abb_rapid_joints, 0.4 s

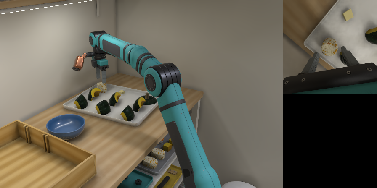R joints 12 31 59 -1 90 -88, 939 -194 83, 0 -1 -100, -97 25 0, 66. Base. Camera -240 724 668, 63 -66 -42, -72 -69 1
MoveAbsJ [12.3,31.2,58.5,-0.5,89.9,-87.6], vmax, fine, tool0;
g_MoveTo 65.8;
Set_base [0.0,0.0,0.0];

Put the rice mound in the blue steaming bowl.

MoveAbsJ [12.4,31.3,58.8,-0.3,89.7,-87.5], vmax, fine, tool0;
Set_base [0.2,0.1,0.0];
